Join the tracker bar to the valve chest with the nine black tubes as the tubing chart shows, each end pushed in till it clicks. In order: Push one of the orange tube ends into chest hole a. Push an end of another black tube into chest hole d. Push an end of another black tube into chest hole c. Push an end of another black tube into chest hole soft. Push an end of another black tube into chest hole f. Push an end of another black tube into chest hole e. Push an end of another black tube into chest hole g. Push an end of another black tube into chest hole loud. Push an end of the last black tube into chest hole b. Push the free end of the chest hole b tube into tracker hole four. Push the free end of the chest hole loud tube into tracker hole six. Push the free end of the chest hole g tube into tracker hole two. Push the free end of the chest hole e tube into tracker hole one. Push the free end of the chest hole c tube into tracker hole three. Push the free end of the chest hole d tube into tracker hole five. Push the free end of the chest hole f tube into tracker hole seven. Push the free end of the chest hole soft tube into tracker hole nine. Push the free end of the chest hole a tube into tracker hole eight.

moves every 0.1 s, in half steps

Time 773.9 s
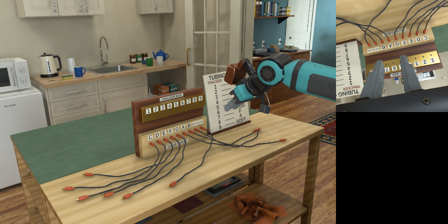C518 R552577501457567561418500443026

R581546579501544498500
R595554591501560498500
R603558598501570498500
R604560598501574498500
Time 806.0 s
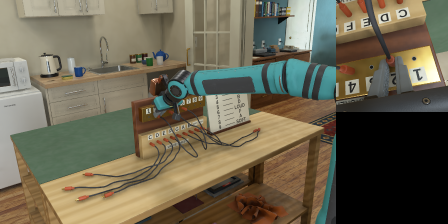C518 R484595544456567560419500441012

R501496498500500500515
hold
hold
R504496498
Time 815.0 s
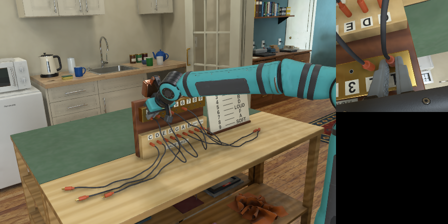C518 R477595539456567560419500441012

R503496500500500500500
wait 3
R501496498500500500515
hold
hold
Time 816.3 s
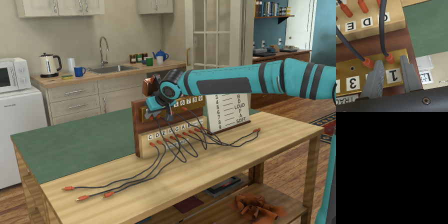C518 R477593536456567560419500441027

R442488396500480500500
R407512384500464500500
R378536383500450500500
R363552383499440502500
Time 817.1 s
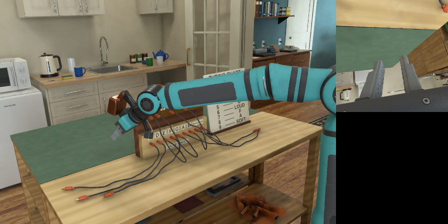C518 R444603503434568532457501410027

R358576402499430503500
R360578404499434503500
R373582414499440502500
R389582426498448502500
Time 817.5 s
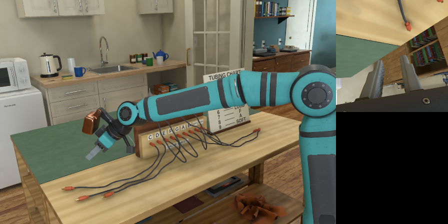C518 R422615488427568507491500400027

R418576444498460502500
R447564463498470502500
R473546479
R489526491
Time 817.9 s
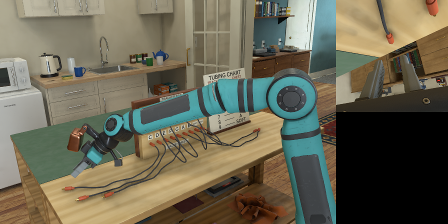C518 R411626481427568493509500400027

R498510496500496502500
hold
hold
hold
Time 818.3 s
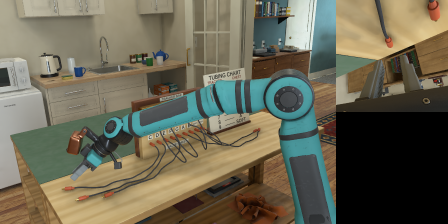C518 R411628481426567492511500401027

hold
R484524498500502500500
R470548497500504500500
R460562496500506500500
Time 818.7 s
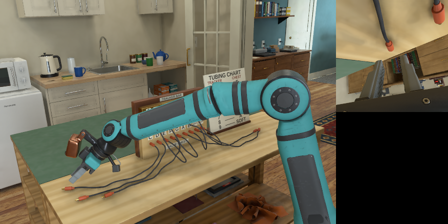C518 R408632481426567492510500400027

R462556496
R476536496
R488522497
hold
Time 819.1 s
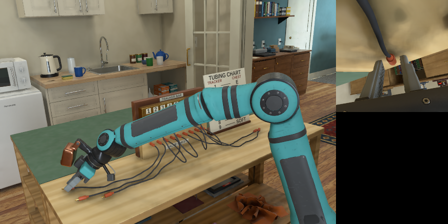C518 R404639480426567494508500400027

hold
hold
R502498498
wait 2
R502496498500500500473
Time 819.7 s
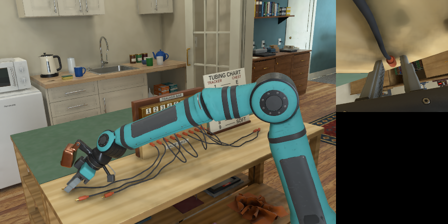C518 R404639480426567494508500400027

hold
hold
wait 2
R502492498
R506478498500502500500
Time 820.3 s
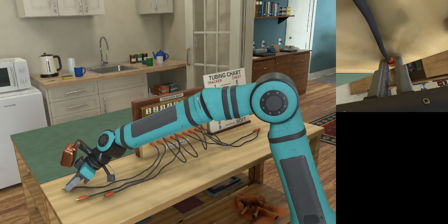C518 R404639480426567494508500400012

R512456499500504500500
R526428498500510500500
R546402499500516500500
R568382502500522500500
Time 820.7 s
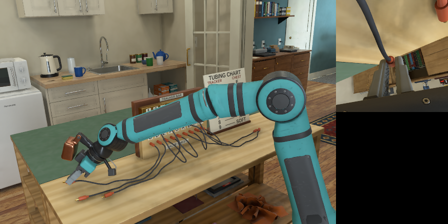C518 R407631480426567496504499400012

R590372508502528500500
R608372517502532500500
R623376525502536500500
R632386533500538500500
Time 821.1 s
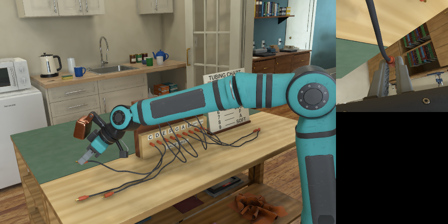C518 R421612482426567508489500401012

R639394540500540500500
R644406549500540500500
R648416558502542500500
R652426568502542499500
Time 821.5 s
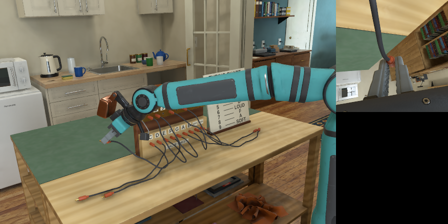C518 R443597489429567523468499405012

R654436575502542499500
R654446585502542499500
R651456593501542497500
R647470603501542497500
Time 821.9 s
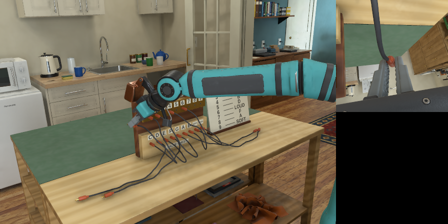C518 R466588502436567538449499414012

R642482613499542498500
R635496624500542500500
R626508633502540499500
R602522636502536499500
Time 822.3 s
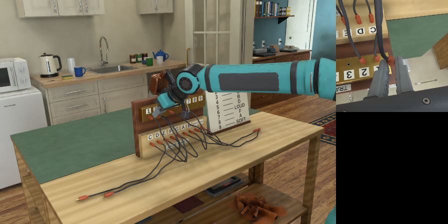C518 R487586520445567550431499427012

R575534635501532499500
R545540621501526499500
R517542598501520499500
R501534568501514498500
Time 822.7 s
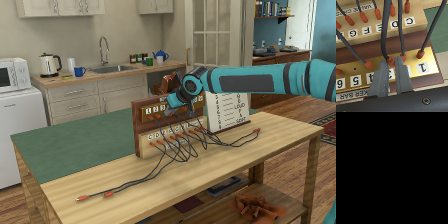C518 R496592539454567558421499438012

R496520538
R497510518
hold
hold
